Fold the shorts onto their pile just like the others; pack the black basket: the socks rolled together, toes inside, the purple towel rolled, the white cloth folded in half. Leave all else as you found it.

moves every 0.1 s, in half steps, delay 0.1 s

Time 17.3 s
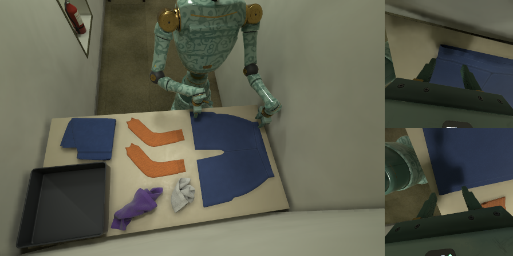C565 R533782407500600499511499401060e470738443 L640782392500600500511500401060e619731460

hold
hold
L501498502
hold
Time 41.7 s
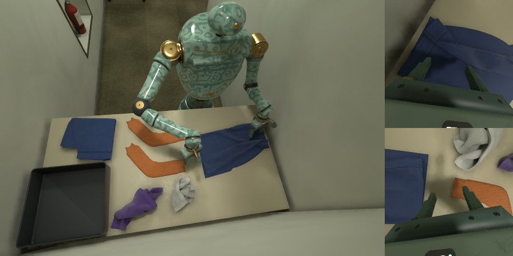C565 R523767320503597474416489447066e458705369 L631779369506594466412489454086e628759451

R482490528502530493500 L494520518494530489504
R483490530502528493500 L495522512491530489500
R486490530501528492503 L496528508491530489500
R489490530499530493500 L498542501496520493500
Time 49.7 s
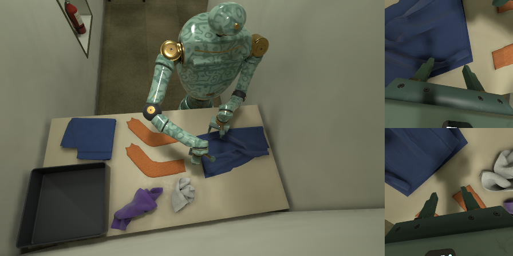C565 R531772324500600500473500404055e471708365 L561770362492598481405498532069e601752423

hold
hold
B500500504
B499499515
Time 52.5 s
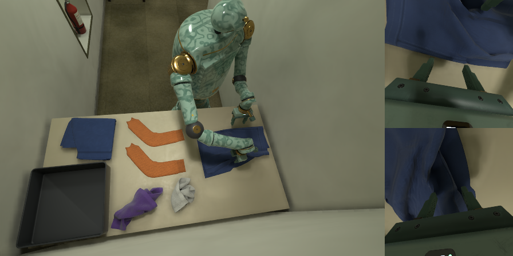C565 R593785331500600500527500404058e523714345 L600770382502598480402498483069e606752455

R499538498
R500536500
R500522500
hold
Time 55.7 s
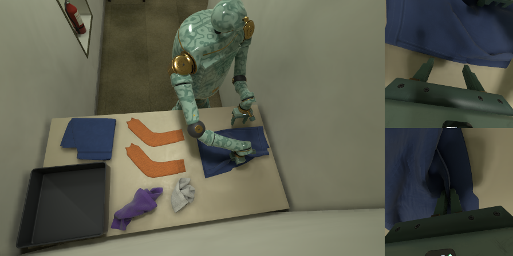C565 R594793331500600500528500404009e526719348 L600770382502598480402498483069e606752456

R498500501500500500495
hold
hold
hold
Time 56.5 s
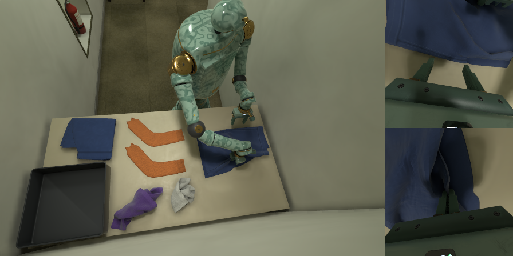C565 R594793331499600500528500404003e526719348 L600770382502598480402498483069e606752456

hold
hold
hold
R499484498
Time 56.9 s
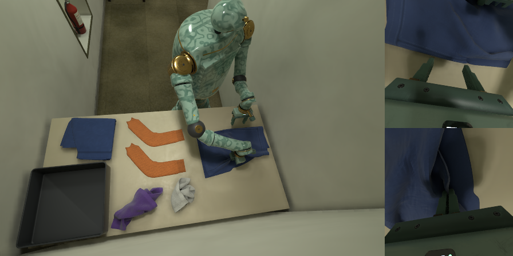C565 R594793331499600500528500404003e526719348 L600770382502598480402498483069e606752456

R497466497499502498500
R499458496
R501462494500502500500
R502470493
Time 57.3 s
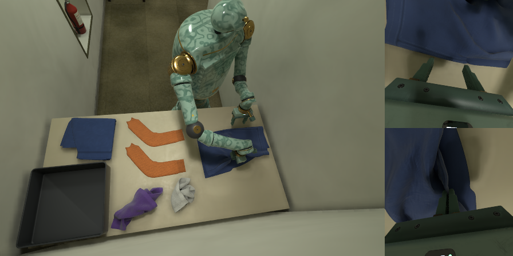C565 R593786330500600499527499404003e524715345 L600770382502598480402498483069e606752455

R501478492500502500500
R498486488499504498500
R499494486496504498500
R501498479493504498500
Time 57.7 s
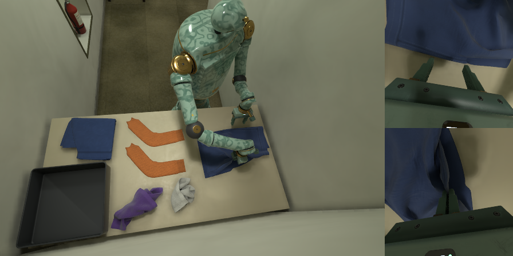C565 R593783328501600499525499403003e524714345 L600770382502598480402498483069e606752455

R503498472492504499500
R503498466492504499500
R502500465492504499500
R499500477493502498500
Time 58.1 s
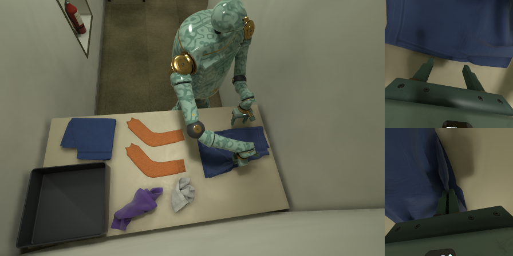C565 R594783321501600493522493403003e525713345 L600770382502598480402498483069e606752456

R499498493
hold
hold
hold
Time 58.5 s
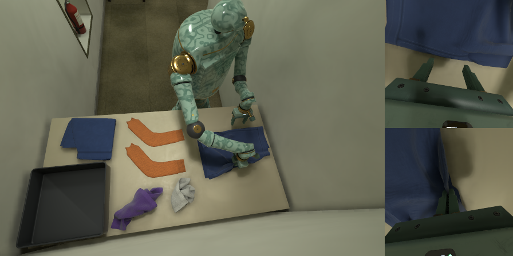C565 R594783319502600491521491403003e525713345 L600770382502598480402498483069e606752456

R500504503501500502500 L485500476497500500500
R500510503 L470502455494500499500
R500512503503500500500 L467506447494500499500
R498512504503500500500 L468508449493500501500
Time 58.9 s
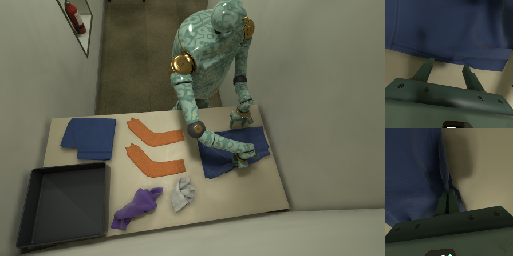C565 R594784320501600493521492403003e525714345 L595771375502597478402498482069e606749451

R499510506503500500500 L471510452492500499500
R501512504503500500500 L473514452492500499500
R501512504503500500500 L476516455492500499500
R501510504503500500500 L478518458492500499500
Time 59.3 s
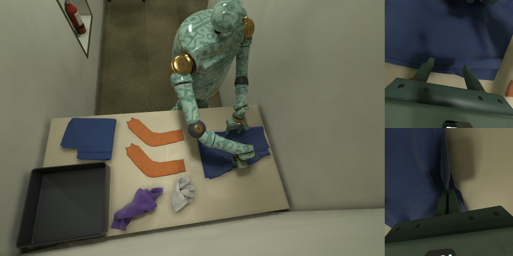C565 R594787320501600495522494403003e526715346 L590773366503596473402498482069e606746446

R499510506503500500500 L481520461493500501500
R499510506503500500500 L485522463493500501500
R501512504501500502500 L488524463492500499500
R500512503503500503500 L490526466492500499500
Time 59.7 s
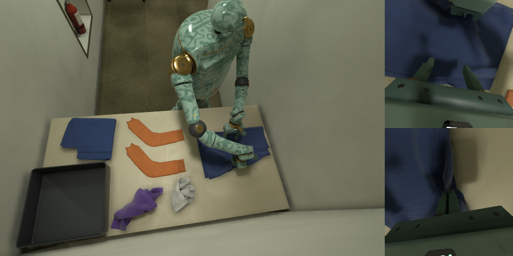C565 R594790321500600497522497402003e528717347 L586779356504595468402498482069e605741441

R498512504504500502500 L493530472
R499510506 L495536475
R499510506503500500500 L497542477
R501510504503500500500 L496544480
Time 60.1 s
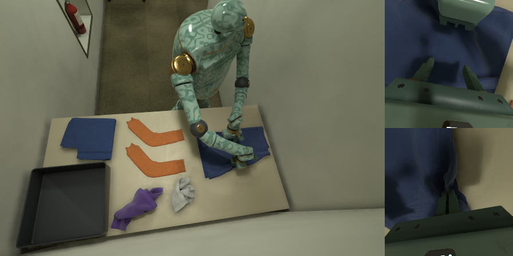C565 R594792322500600499522499402003e529718348 L585786351504594466402498482069e605739439

R500506503 L498528488
R500502503
hold
hold
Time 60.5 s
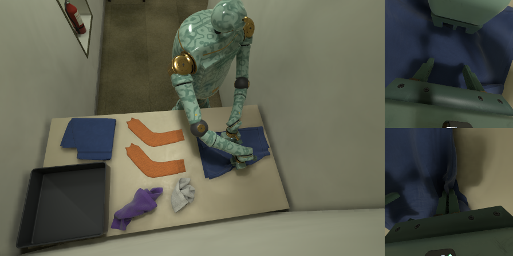C565 R594793322500600500522500402003e530718349 L585791349504594466402498482069e603738437

L501510504
L499520508
L497516515
L497506521
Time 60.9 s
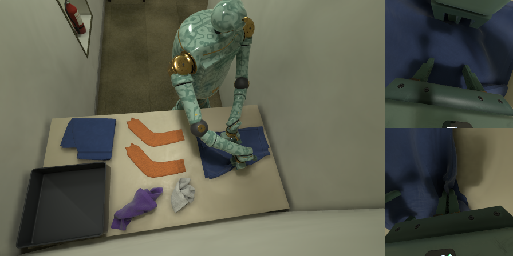C565 R594793322499600500522500402003e530718349 L585793350504594466402498482069e603739438

L496502524
L498500525
L496500527
L496500527e511514520
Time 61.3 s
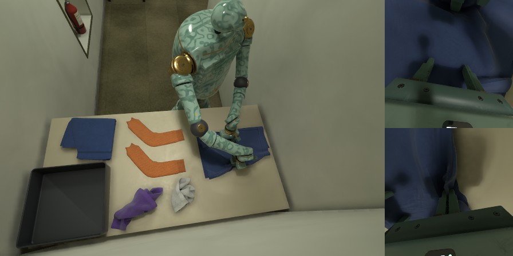C565 R594793322500600500522500402003e530718349 L584794356504594466402498482069e605743443

L495500525
L496498524
L495500525
L496500527
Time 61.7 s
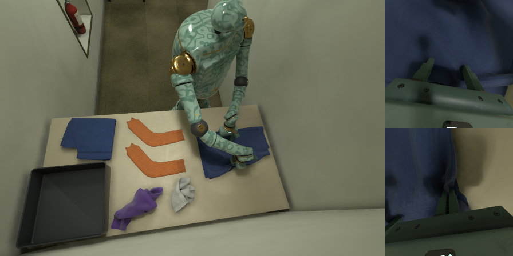C565 R594793322499600500522500402003e530718349 L583793360504594466402498482069e606746446

L498500525
L496500524
L496500524
L496500527
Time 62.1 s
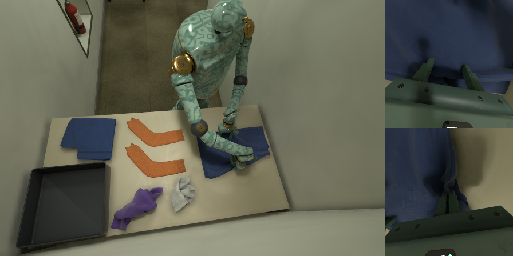C565 R594793322499600500522500402003e530718349 L582794366504594466402498482069e607749452

L496500527
L496500524
L497500515
hold
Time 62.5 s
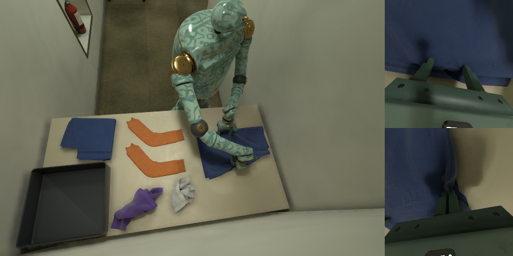C565 R594793322499600500522500402003e530718349 L582793371504594466402498482069e607751456

hold
hold
hold
R499494508 L499500511
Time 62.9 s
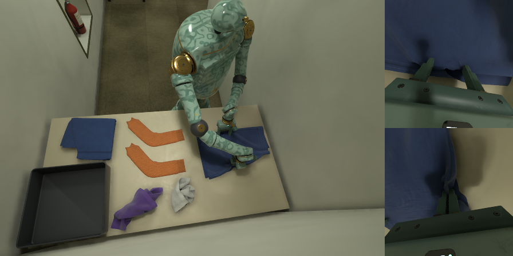C565 R594793322499600500522500402003e530718349 L582794371504594466402498483069e607752456

R498488517 L497500521501498502500
R497490521 L494500528
R495494522 L494500528
R495498525 L494502528
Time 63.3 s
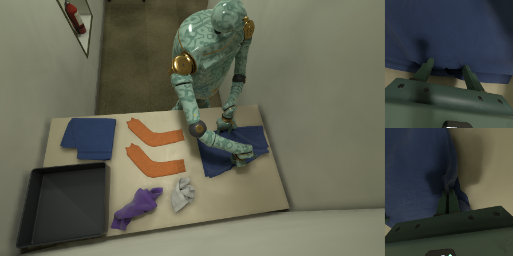C565 R594791327500600500522500402003e527718348 L581793376504594466402497482069e607754460

R493500526 L496500527
R493500529 L495500525
R493500529 L493500524
R494498518 L497500515
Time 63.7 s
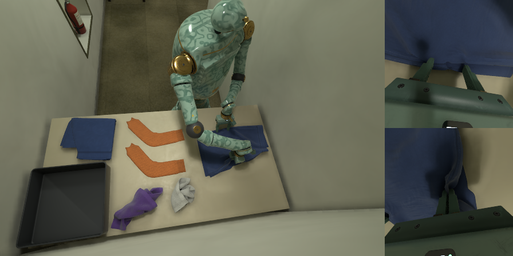C565 R593791332500600500522500402003e524718347 L580794381504594466402497482069e606756464

hold
R501500502
R501500502
hold
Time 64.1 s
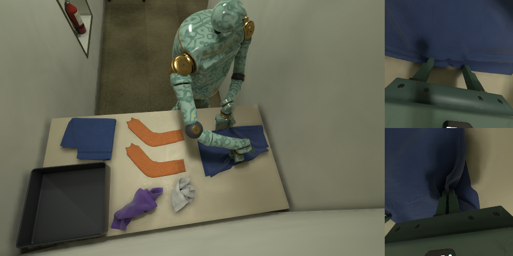C565 R592791333500600500522500402003e523719347 L580794382504594466402497482069e606756465

hold
R503500487502500499530
R504500473500500497535
R506500469
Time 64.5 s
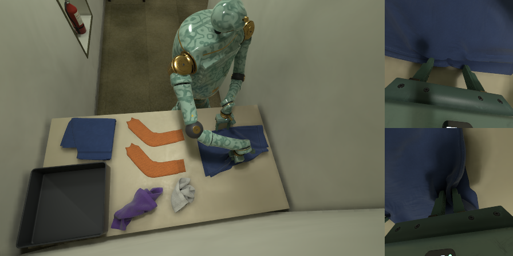C565 R593791331500600500522500402032e523719347 L580794382504594466402497482069e606756465

R504500471500502500505
R504500471
R507498474500500500504
R505494478500496500500
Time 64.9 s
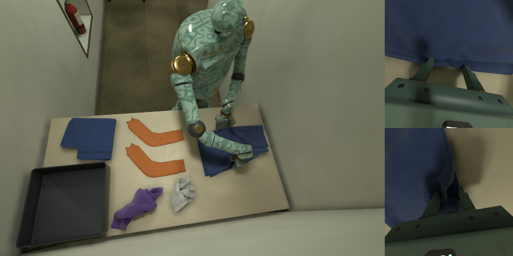C565 R594792325500600501521501402047e527718348 L580794382504594466402497482069e606756465

R505490481500494500503
R503482482499494498500
R503474482499494498504
R503468485498494501500
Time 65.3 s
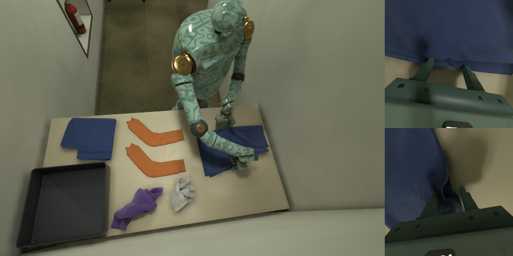C565 R595789320501600501525500403054e529717348 L580794382504594466402497482069e606756465

R502468490498494501500
R503478495
hold
hold
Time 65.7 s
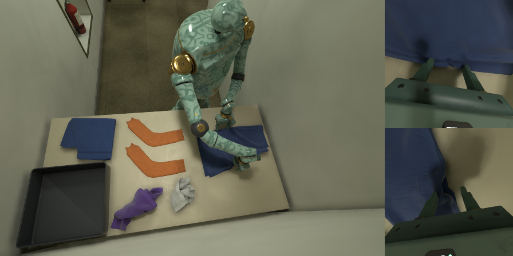C565 R595783318500600500528500404054e530714347 L580794382504594466402497482069e606756465

hold
R498496504500486500503e496494495 L500492500503500500503e505498493
R499494508500472500504 L501484502504500499506
R501492507502468499500 L501482502506502501500
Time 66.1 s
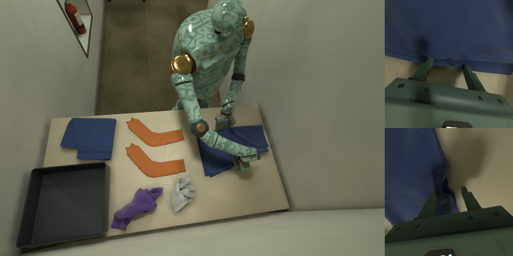C565 R595783319500600500535500406058e530714347 L580793382504595468402497482075e607756465

R499492508502468499500 L503484500506502501500
R499492508500468500500 L502484499506500501500
R501492507500468500504 L502484499506500501505
R501492507500468500500 L503484497506500501500
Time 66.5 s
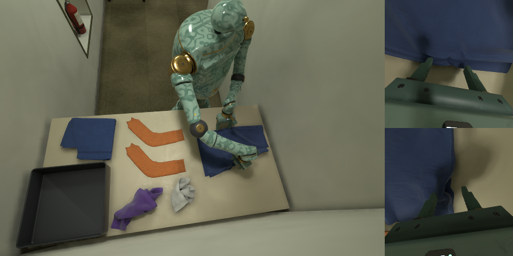C565 R595782321501600500559500419062e528713346 L580789382503596472402498482080e605755462

R499492508500468500500 L504484499506500501500
R499492508500468500500 L503486497507500499500
R499492508500468500505 L502486499507500499500
R499492508500468500500 L503486497508500501500
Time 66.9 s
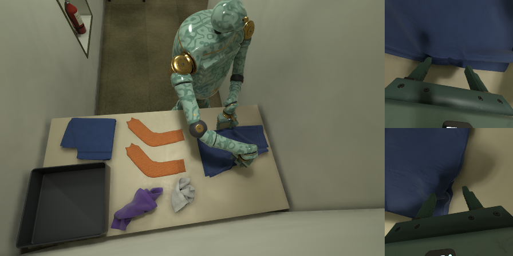C565 R595780322500600500577500436067e527713346 L581786381503597477402499482080e602754459

R501494507500468500500 L505488496508500501500
R501494507500468500500 L505488496508500501500e496490480
R499492508500468500504 L503486495508500501500e503488479
R499492508500468500500 L503488495508500501500e505486478
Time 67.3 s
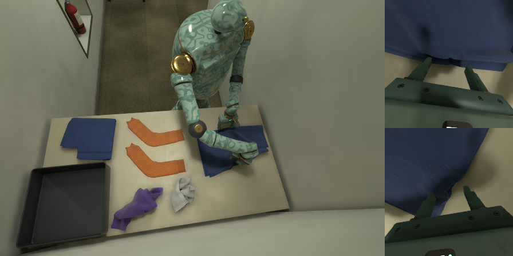C565 R595779324500600500590500456071e526713345 L582783380502599483402499482080e601752455

R501492507500468500500 L505488493508500501500e507484476
R501492507500468500500 L505488493508500501500e507484476
R499492508500468500504 L506488492508500501500e507484476
R499492508500468500500 L505488491508500501500e508482475
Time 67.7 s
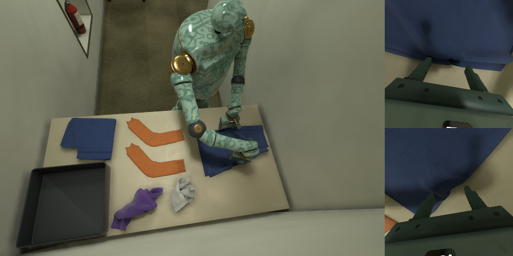C565 R595777325500600500597500477075e526713345 L583781379501599489402499482080e602749451

R499492508500470500500 L505488491508500501500e508482475
R501492507502468499500 L507488489508500501500e511480475
R501494507502468499505 L508490488508500501500e511478475
R499494508500468500500 L508490488508500501500e511478475
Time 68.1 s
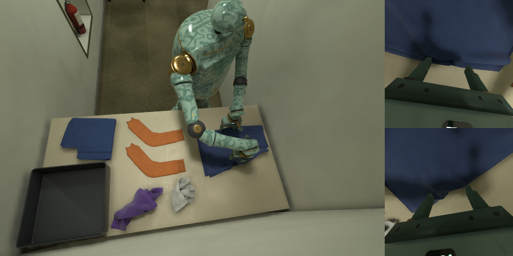C565 R596776327500600500600500501080e525713345 L585779376501600495402500482080e604745446

R499494508500470500500 L507490489508500501500e511480478
R499494506500482500500 Le507488486
hold
hold
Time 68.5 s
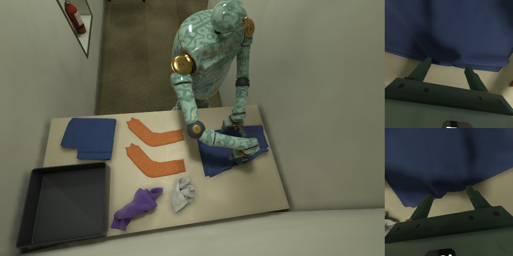C565 R595775328500600500598500518080e525713345 L586777374500600500402500482080e606741441

hold
R501520502500500500500 L503518497e511496501
R501540502 L505536493500498500500e521494501
R501548502500498500500 L506542492e517498502
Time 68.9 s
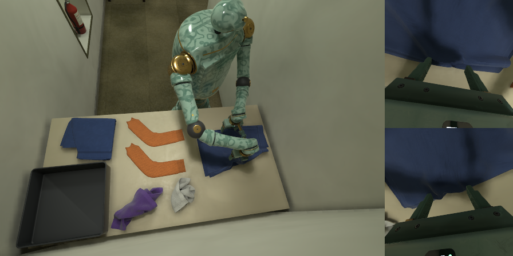C565 R596778328500600500598500518080e525714345 L586780374500600500402500482080e607741441

R501546502 L505542493498498501500e507502502
R503546503 L503542495
R501544504 L505540496
R500528503498498501500 L503524497
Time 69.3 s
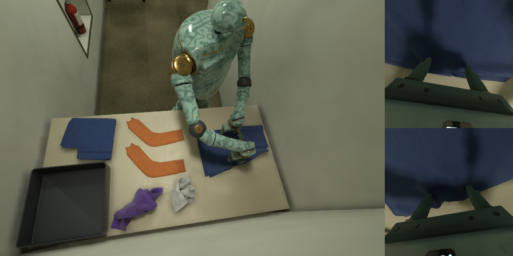C565 R596788328500600501598500519080e527718348 L587789373500600500402500481080e609741441

hold
L500500500
hold
hold
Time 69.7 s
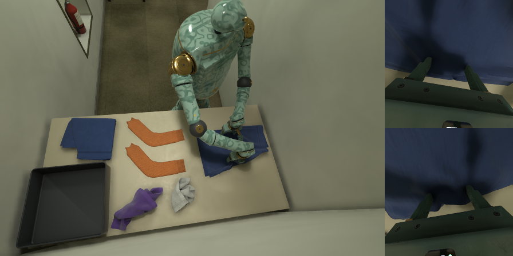C565 R596790328500600500598500520080e528720349 L588792372500600500402500481080e609741441

R500504500 L498504501
R500510500 L498510501
R500514503 L498514501
R500514503 L500512500
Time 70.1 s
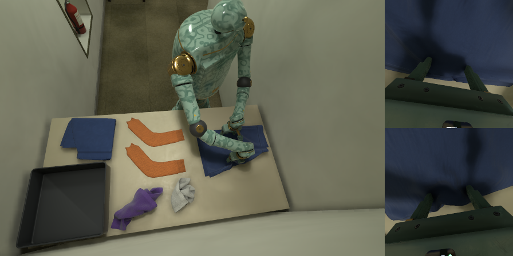C565 R596792328500600500598500520080e529720350 L588793372500600500402500481080e609741442

R500510500 L500510500500498500500
R500506500 L500506500
R500506500 L498506501
R498506501 L500506500
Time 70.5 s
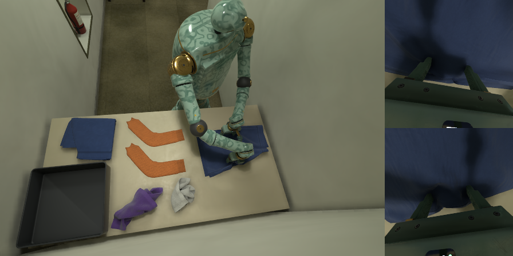C565 R596794328500600500598500520080e529721350 L588795372500600500402500480080e609741441

L500506500
L500506500
R500506500
hold
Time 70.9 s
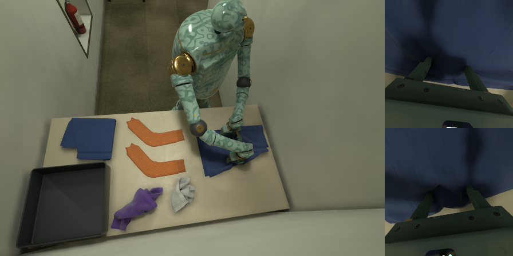C565 R596794328500600500598500520080e529722351 L587796372500600499402500480080e608741441

hold
R498506501500500500492 L500506500500500500492
hold
hold
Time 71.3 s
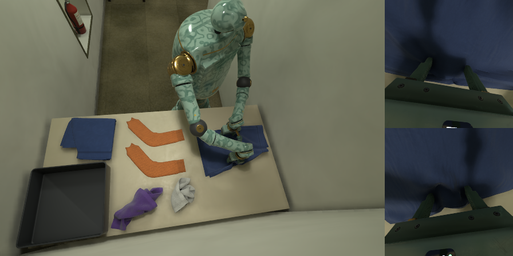C565 R596794328500600500598500520072e529722350 L587796372500600499402500480073e608741441

L501504502
R500506500501500502493 L501504502501500502493
L501506502
R498506501500500500493 L500506500500500500493
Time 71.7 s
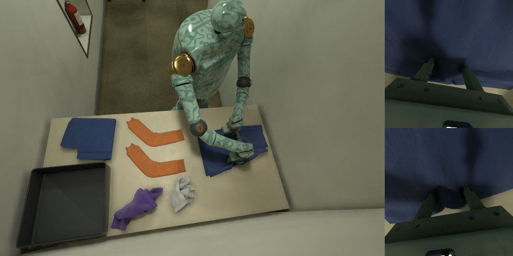C565 R596794328500600500598500520066e529722351 L587796372500600500402499480066e609741441

hold
R497506500501500502493 L501506502500500500493
L501506502
R497506500500500500492 L501506502500500500492
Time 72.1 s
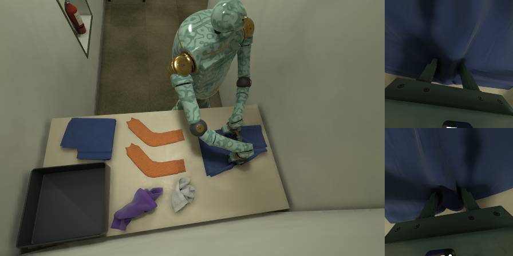C565 R596794329500600500598500520053e529722351 L587796372500600499402500480053e609741441

hold
R497506500498502501493 L501506502500500500493
hold
R500506500501500502493 L501506502503500500493
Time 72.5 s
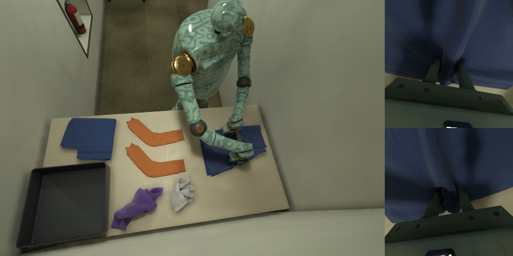C565 R596794329500600500598500519040e529722350 L587796372500600499402500481040e609741442

hold
R497506500500500500492 L500506500500498500492
hold
R497506500500500500492 L501506502500500500493
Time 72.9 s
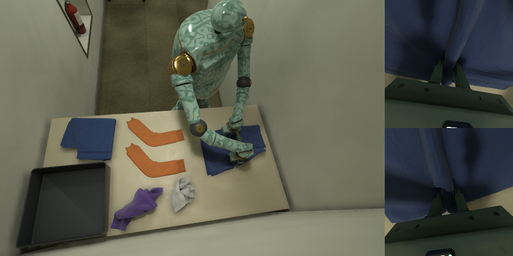C565 R596794329501600500598499519027e529722351 L587796372500600499402500480026e608741441

hold
R498508501501500502492 L501506502500500500490
L501506502500500500490
R500506500498500501492 L501506502502500499495
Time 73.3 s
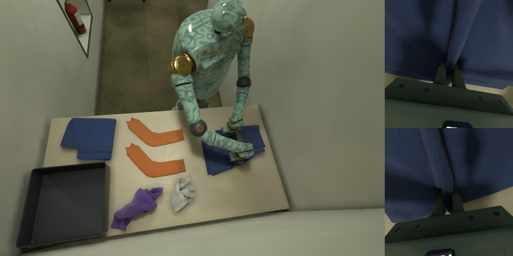C565 R596794329500600500598500519015e529722351 L587796372500600499402499481013e609741442

hold
hold
R497506500
R497506500501500502495 L501506502500498500495
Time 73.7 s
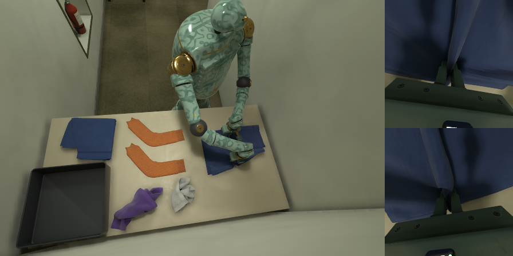C565 R596794329500600499598500520010e529722351 L587795372500600499402500481011e608741441

hold
R499506498500500500500 L504506502500500500495
L503506500500500500495
L501506502
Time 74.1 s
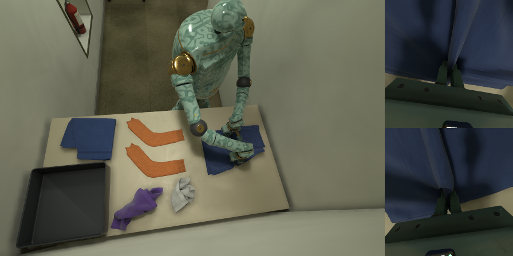C565 R596794329500600500598500520008e529722351 L587795372499600499402499481009e609741442

hold
hold
hold
R499490498 L501490502
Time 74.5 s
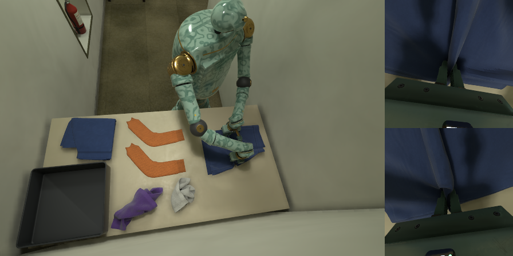C565 R596794329500600500598500520008e529722351 L587795372500600499402499480009e609741442

R497474497 L501474502502500499500
R497464497 L501466502
R499462498 L501462502
R500460500 L500460503
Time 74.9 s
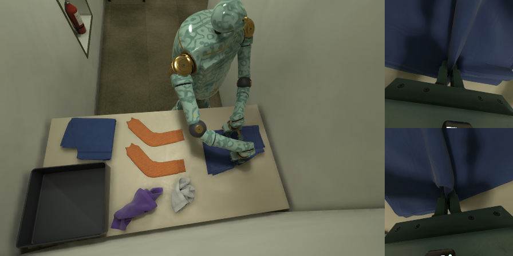C565 R596789328500600500598500520007e528720349 L587790372500600499402500480008e609741441

R500462500 L498462501503500500500
R500464500 L498462501
R499462498 L500462500e512486490
R500460500 L500462500e525480487
